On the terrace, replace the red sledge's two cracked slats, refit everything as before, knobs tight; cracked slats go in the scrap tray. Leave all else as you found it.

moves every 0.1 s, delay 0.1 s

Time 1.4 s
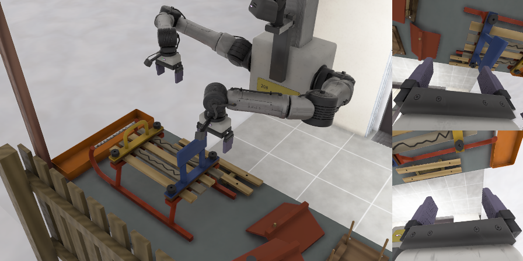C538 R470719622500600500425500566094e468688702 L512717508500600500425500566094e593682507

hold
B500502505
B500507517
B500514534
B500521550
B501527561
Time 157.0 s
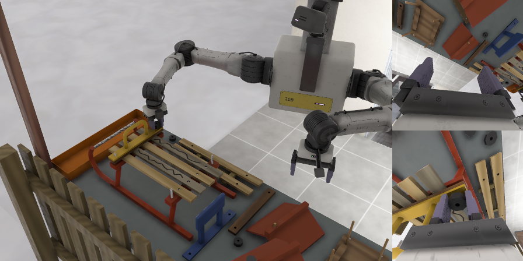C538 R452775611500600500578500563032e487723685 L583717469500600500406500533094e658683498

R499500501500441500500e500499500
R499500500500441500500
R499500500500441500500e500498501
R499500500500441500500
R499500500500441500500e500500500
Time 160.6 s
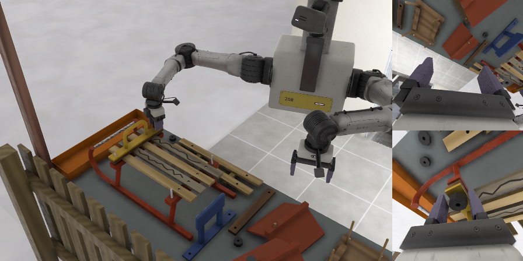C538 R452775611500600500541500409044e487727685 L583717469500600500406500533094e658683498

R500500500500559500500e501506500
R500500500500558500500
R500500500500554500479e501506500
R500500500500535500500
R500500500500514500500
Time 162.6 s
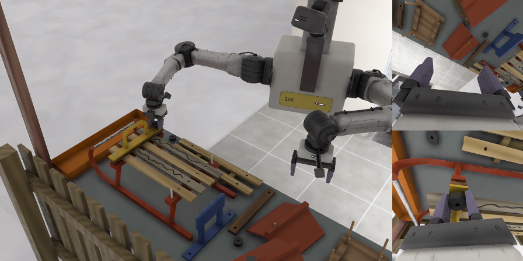C538 R452775611500600500596500473032e487725685 L583717469500600500406500533094e658683498

R500499501500441501500e500497500
R499499501500441501500e500498500
R499499501500441500500
R499499501500441501500e500499500
R499499501500441501500
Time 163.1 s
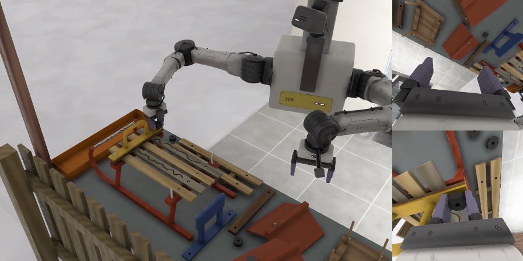C538 R452775611500600500570500571032e487723685 L583717469500600500406500533094e658683498

R499499501500441500500e500499500
R499499501500441500500
R499499500499441501500e500497500
R499499500500441500500
R499499500500441500500e500497501
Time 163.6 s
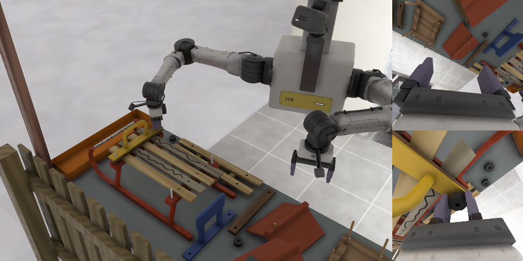C538 R453775611500600500471500596032e486721685 L583717469500600500406500533094e658683498

R499500500499445500500
R499500500499465500500e501501501
R499500500499486500500
hold
hold
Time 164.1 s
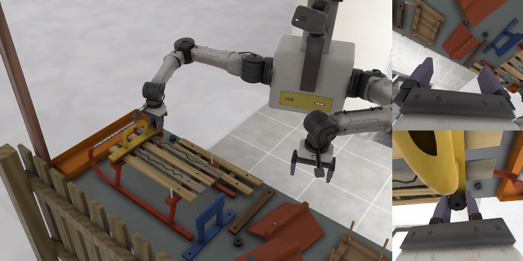C538 R452775611500600500420500559032e486720685 L583717469500600500406500533094e658682498

R499500500499501500512
hold
hold
hold
R500500500500504500500
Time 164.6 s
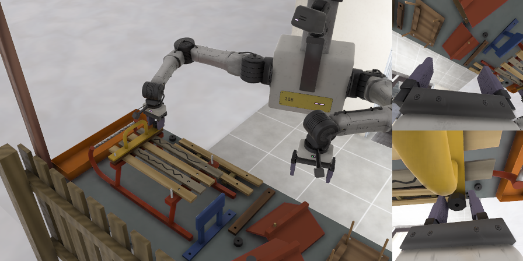C538 R452775611500600500420500560044e486721685 L582717469500600500406500533094e658683498

R500500500500524500500
R500500499500545500500e500502500
R500500500500556500500
R500500500500559500500e501504501
R500500500500559500500
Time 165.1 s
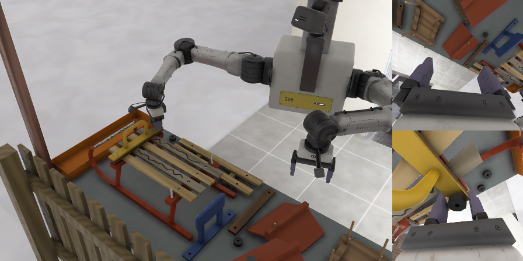C538 R452775611500600500472500596044e486721685 L583717469500600500406500533094e658683498

R500500500500559500500e501504501
R500500500500559499500e501505501
R501500500499559500500e501506500
R500500500500559500500
R500500500500559500500e501503501
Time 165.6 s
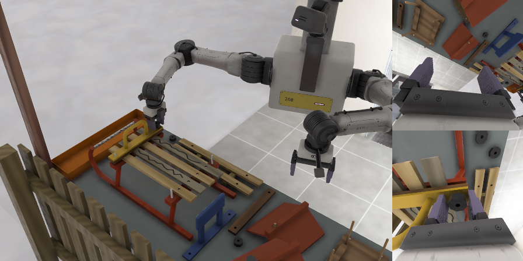C538 R452775611500600500571501571044e487723685 L583717469500600500406500533094e658683498

R500499500500559500500e501506500
R500500500500559500500
R500500500500559500500e501504501
R500500500500559500500
R500500500500559500500e501506500
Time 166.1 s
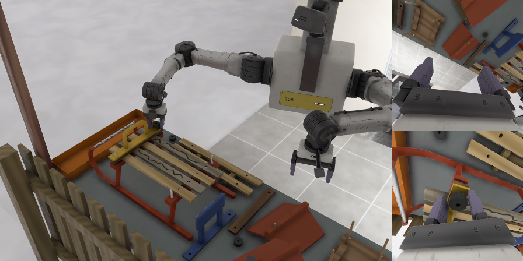C538 R452775611500600500596500472044e487725685 L582717469500600500406500533094e658683498

R500500500500559500500
R500500500499559500500e501507499
R500500500500559500500
R500500500500559500500e501505500
R500500500500559500500
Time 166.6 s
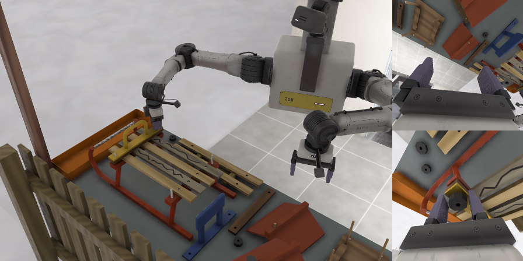C538 R452775611500600500521500402044e487727685 L583717469500600500406500533094e658683498

R500500499499559500500e501505500
R500500500500555500500e501506500
R500500500500535500500
hold
R500500500500502500500
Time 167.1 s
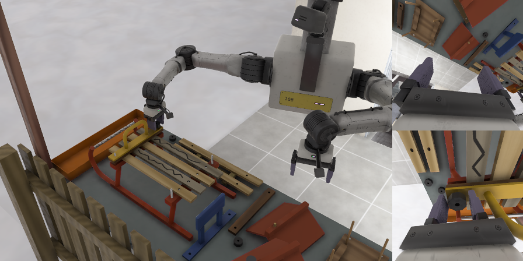C538 R452775611499600500440499420044e488729685 L583717469500600500406500533094e658683498

hold
hold
R500500500500500499479
hold
hold
hold
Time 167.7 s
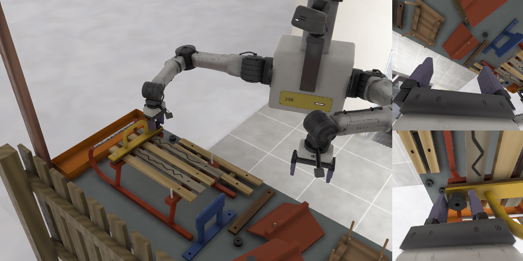C538 R452775611500600500440500420044e488729685 L582717469500600500406500533094e658683498

hold
hold
hold
hold
R500500500500496501500
R500500500500477501500e500499500
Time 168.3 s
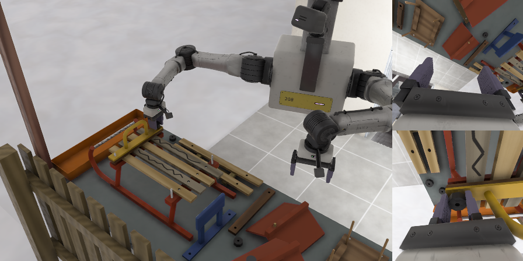C538 R452775611500600500440500420032e488729685 L582717469500600500406500533094e658683498

R500500500500457500500
R500500500500446501500e500497501
R500500500500444501500
R500500500500443500500e500498501
R500500500500444500500
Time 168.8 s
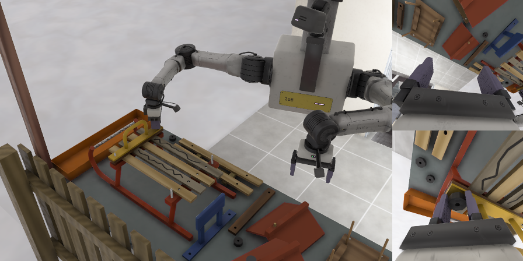C538 R452775611500600500508500400032e487727685 L582717469500600500406500533094e658683498

R500500500499444501500e500497500
R500500501499443500500
R500500501500443500500e500497501
R500500501500444500500
R500500501499444500500e500497500
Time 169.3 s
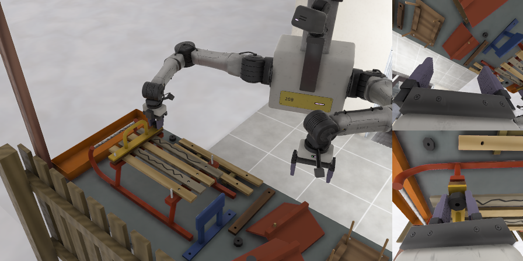C538 R452775611500600500590500455032e487725685 L583717469500600500406500533094e658683498

R500500501500444500500e501498502
R499500501500444500500
R499500501500443500500e500497501
R499500501500443500500
R499500501500444500500e500499500
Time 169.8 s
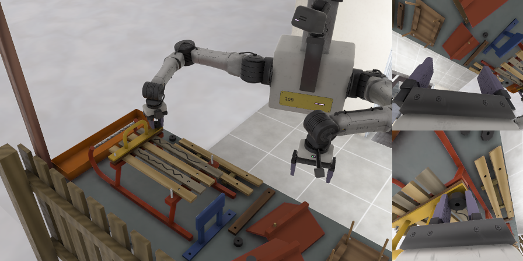C538 R452775611500600500585500553032e487723685 L583717469500600500406500533094e658683498

R499500501500444500500
R499500501500443500500e500499500
R499500501500443500500
R499500500500444500500e500497501
R499500500500444500500
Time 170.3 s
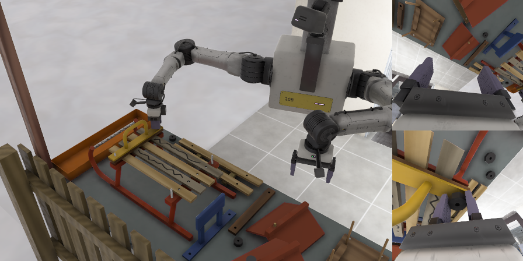C538 R453775611500600500499500600032e487722685 L583717469500600500406500533094e658683498

R499500500500448500500e500498501
R499498500500467500500
R499496500500487501500
hold
R500499500500500500500
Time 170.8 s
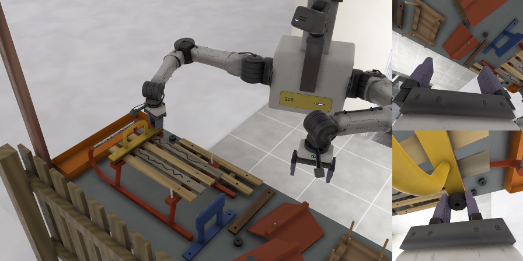C538 R452774611500600500434500575032e486721685 L583717469500600500406500533094e658683498

hold
hold
R500494500
R499489501500501500500
R498487506500505500500
R496490514500510500500
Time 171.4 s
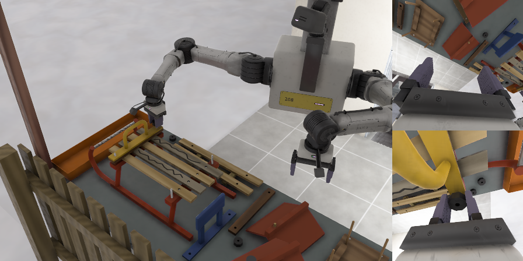C538 R452771611500600500434500575032e487720685 L583717469500600500406500533094e658683498

R493495527500519500500e514506515
R491501538500527500500e521508522
R490508545500533500500e525507525
R490514547500535500500e526506524
R491522544500534500500e523508519
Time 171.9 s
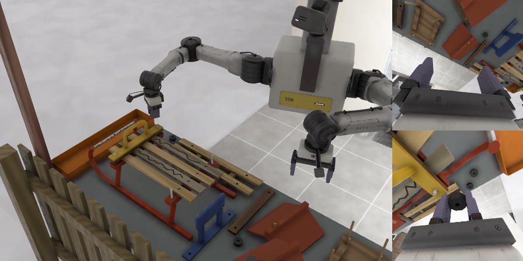C538 R449770627500600499467500595032e495723694 L582717469500600500406500533094e658683498

R494530539500532500500e521509516
R498538533500528500500e518512512
R501543528500524500500e515512509
R503545524500520500500e512513506
R503546522500518500500e511516504
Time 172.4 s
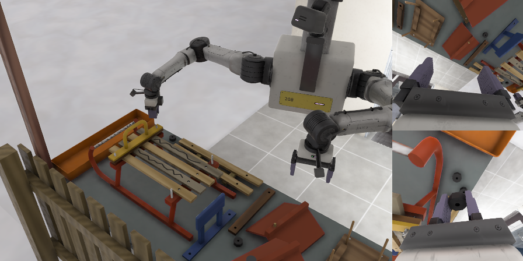C538 R447787646500600499522501598032e506728702 L583717469500600500406500533094e658683498

R503545523500518500500e511518503
R502544524500518500500e511519502
R501541521500515500500e508518500
R500537516500510500500e505516498
R500529508500505501500e502513497
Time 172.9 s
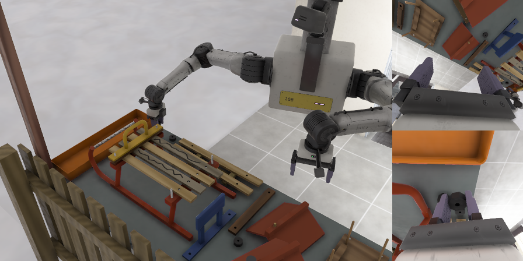C538 R448810658500600499551500586032e511737703 L583717469500600500406500533094e658683498

R500521503500502501500e501510497
R500514500e499507497
R500511500e498505497
R500506500e499503498
hold
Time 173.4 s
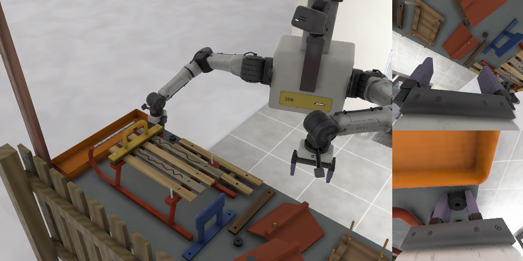C538 R448821660500600499556501583032e511742701 L583717469500600500406500533094e658683498

R500502500500500500500
hold
R500503500500500500515
hold
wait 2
R500502500
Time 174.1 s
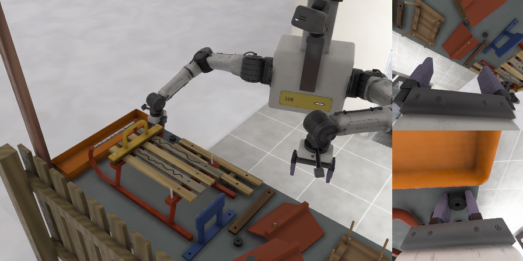C538 R448822660500600500556500583035e511742701 L582717469500600500406500533094e658683498

hold
R500498500
R500493500
R500485499
R499472497500502500500e503489506
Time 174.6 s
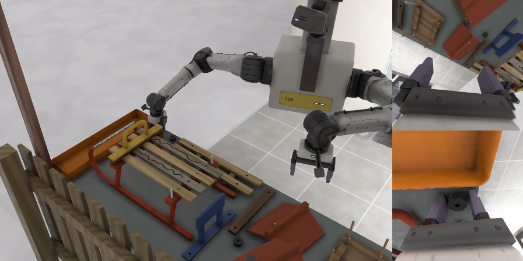C538 R448821660500600500556500583047e511742701 L583717469500600500406500533094e658682498

R498461493500505500493e501488505
R498453487500508500500e498484504
R497449482500511500500e494484501
R497449479500513500500e492485499
R498450476500515499500e490490496
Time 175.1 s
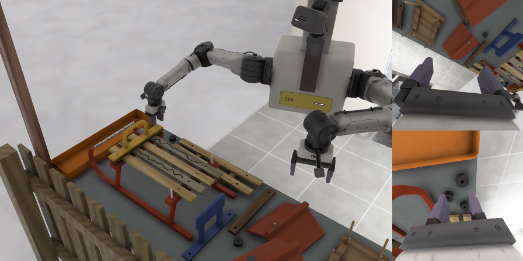C538 R447801655499600500564501577040e511734703 L583717469500600500406500533094e658683498

R497451473500518499500e485491492
R494453470500521500500e481493488
R490455468500523500500e476491484
R488457466500524500500e473491480
R487459465500525499500e471492476
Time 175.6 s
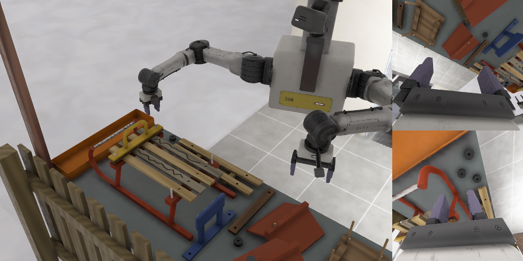C538 R444775641500600500586500551040e503729699 L583717469500600500406500533094e658683498

R486461463500526500500e470490473
R485464461500528500500e470479473
R485467458500531500500
R485472455500533500500
R486477452499535500500
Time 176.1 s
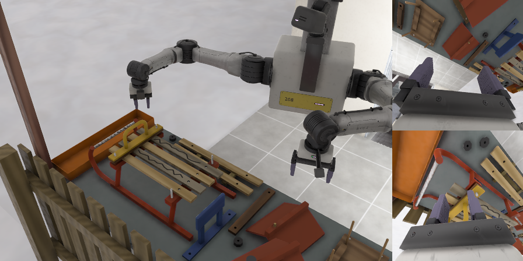C538 R437755622500600500600500503040e486721685 L582717469500600500406500533094e658683498

R486484450500536500500
R486488451500536500500
R489493459500530500500
R492497470500523500500
R496500483500514500500
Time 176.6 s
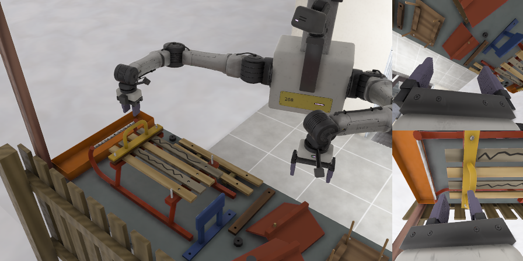C538 R429747597500600500583500445040e473715664 L582717469500600500406500533094e658683498

R498500493
R499500499500501501500
R500500500
hold
hold
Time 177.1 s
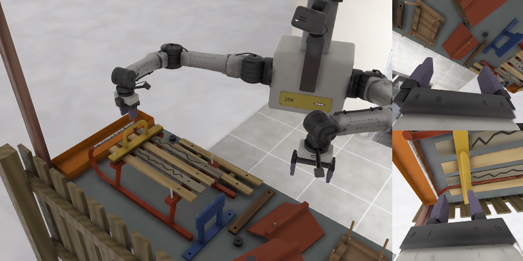C538 R427747592500600500576500435040e471714660 L582717469500600500406500533094e658683498

hold
R502503498
R506507495
R510514491
R512520490
R509525493
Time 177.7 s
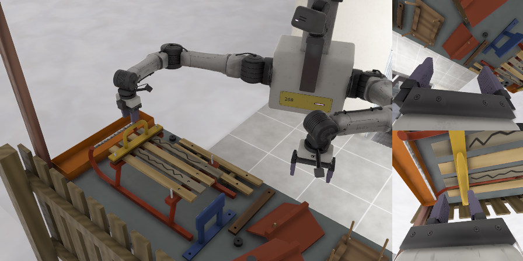C538 R430750590500600500576500435040e471714660 L582717469500600500406500533094e658683498

R505526497
R501521499499501500500
R500514500
R500507500
hold
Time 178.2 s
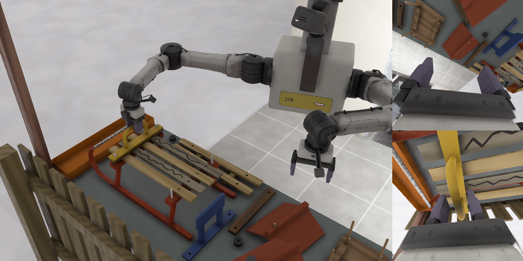C538 R432761588500600499575500434040e471714660 L582717469500600500406500533094e658683498

hold
R500500500500500500467
hold
hold
hold
hold
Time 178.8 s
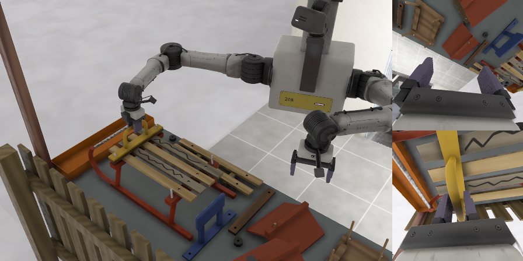C538 R432762588500600499575500434021e471714661 L582717469500600500406500533094e658683498

hold
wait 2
R500499500
R500496500
R500492500
R499486500
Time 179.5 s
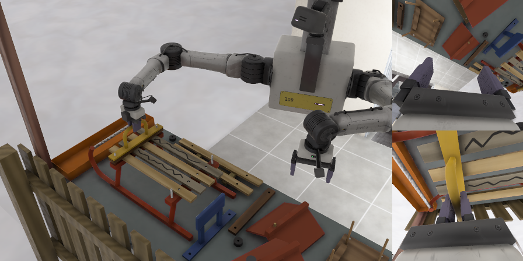C538 R432761588500600499575500434015e471714661 L583717469500600500406500533094e658683498

R499483500
R500484500
R500489499
R500494500
hold
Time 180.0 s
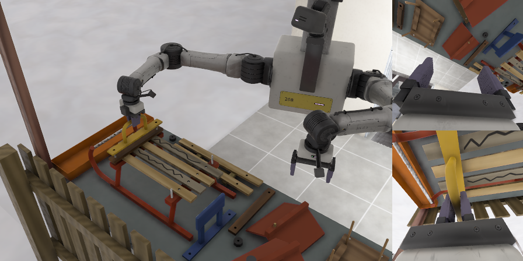C538 R432754588500600499575500434015e471714660 L583717469500600500406500533094e658683498

R500499500
hold
R500499499
R499496495500498500500
R499493489500495500500
R500489477500491500500
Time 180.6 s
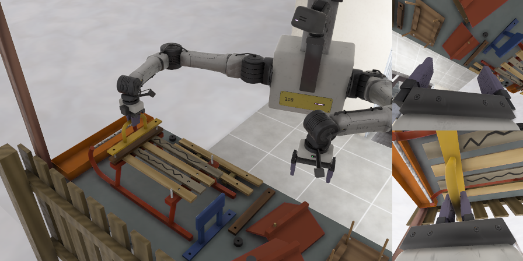C538 R432753587500600499577500436015e471714660 L583717469500600500406500533094e658683498

R502487466500487500500
R505488458500484500500
R506491455500483500500e493493462
R507495455500482500500e494491460
R508496454500481500500e496490459
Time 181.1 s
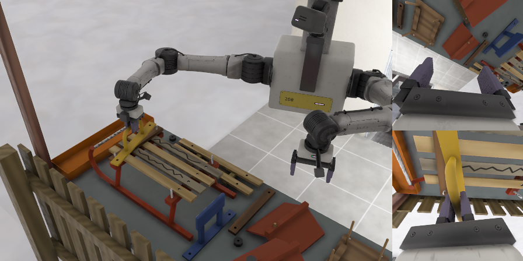C538 R434747568500600500591500458015e466711644 L583717469500600500406500533094e658683498

R508497455500481500500e497491459
R507496455500481501500
R505497455500481501500
R504497456500481500500
R501499461500482500500
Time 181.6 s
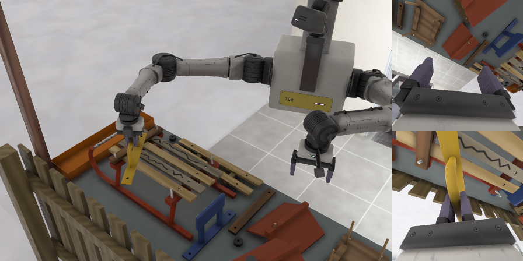C538 R436746544500600500600500492015e465707622 L583717469500600500406500533094e658683498

R499502466499482500500
R497509472499482500500
R498515478500481500500
R500520482500481501500
R501524484500481501500
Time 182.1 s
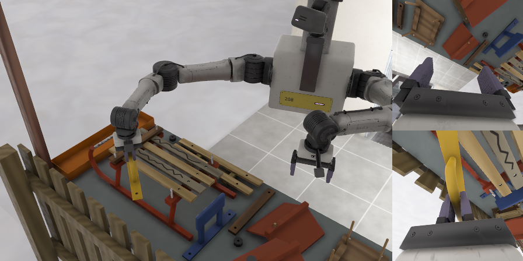C538 R436750528500600500597500526015e467707605 L582717469500600500406500533094e658683498

R502528486500482500500
R503531487500482500500
R503535488500482500500
R503540488500482500500
R504545489500482500500
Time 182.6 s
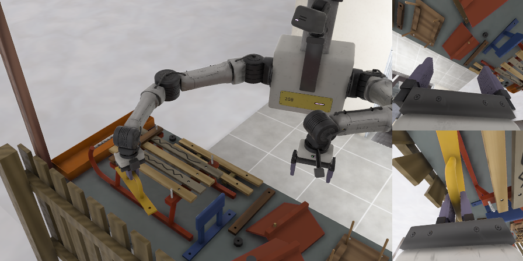C538 R437767521500600500583500556015e469713596 L582717469500600500406500533094e658683498

R504549490500484500500
R503551492500488500500e509520485
R502550494500491500500
R501543497499494501500
R501535499
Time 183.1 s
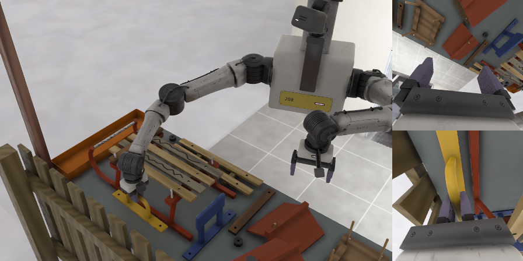C538 R438793516500600500567500574015e473724588 L583717469500600500406500533094e658683498

R500525500500499500500
R499518499
R499513499
R500511500
hold
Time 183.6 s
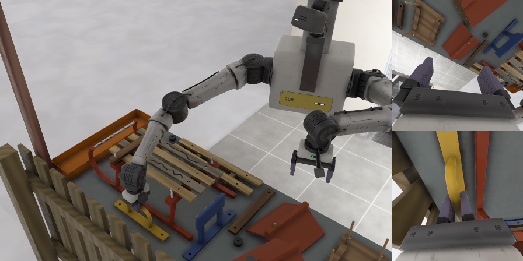C538 R438805516500600500566500575015e476731584 L583717469500600500406500533094e658683498

R500501500
hold
hold
R500501500500500500525
hold
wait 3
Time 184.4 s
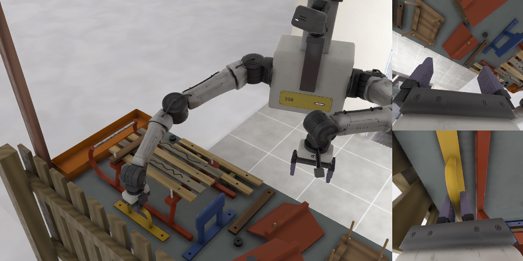C538 R438806516500600500566500575018e477732583 L582717469500600500406500533094e658683498

hold
hold
hold
R500499500
R500494500
R500487500
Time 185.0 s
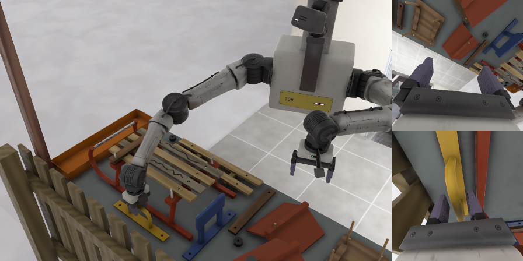C538 R438806516500600500566500575040e477732583 L583717469500600500406500533094e658683498

R499478501500501500500
R498471503500503500512
R496468512500510500500
R493467522500517500500
R490466531500524500500
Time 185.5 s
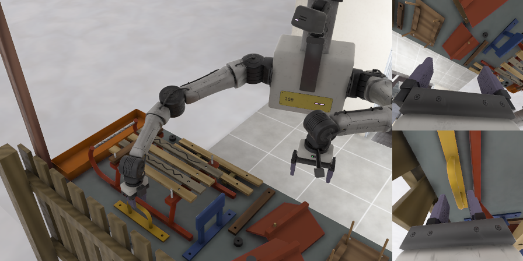C538 R438794518500600499570500571040e473726589 L583717469500600500406500533094e658683498

R489466536500527500500
R490468539500528499500
R491472542500528499500
R493478546500528500500
R495484549501528500500
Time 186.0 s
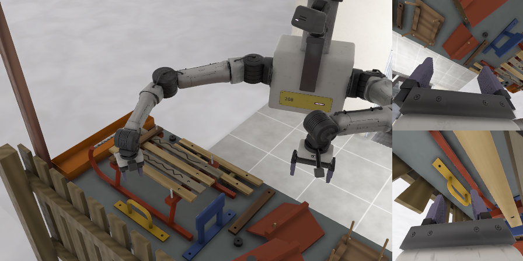C538 R433777537500600499595500531052e465717612 L582717469500600500406500533094e658683498

R498489551501528499500
R499492551500529499500
R500492552500530500500
R500492551500531500500
R499493550500531499500
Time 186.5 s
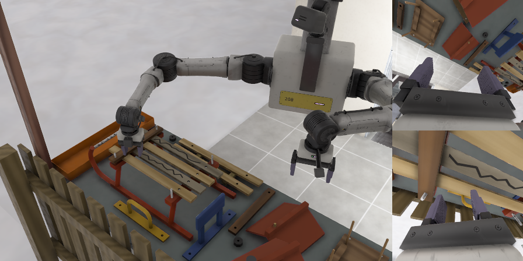C538 R432771564499600500598500479052e465714638 L582717469500600500406500533094e658683498

R498494548500529499500
R499495540500523499500
R499496529501517500500e508501524
R499498516501510500500e505503513
R500499506
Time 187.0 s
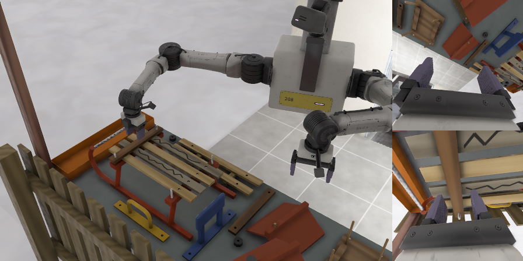C538 R432767586500600500578500437052e470713658 L582717469500600500406500533094e658683498

hold
R500500500500500500500
hold
hold
hold
R500506500
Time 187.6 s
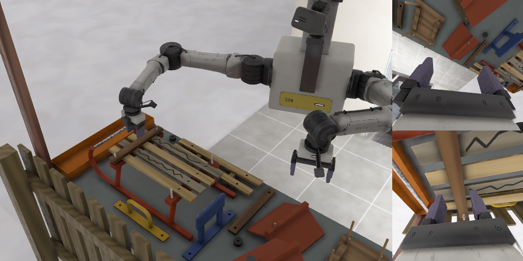C538 R432767588500600500575500434052e471714660 L582717469500600500406500533094e658683499

R500515500
R500526500
R500532500
R500528500
R500519500
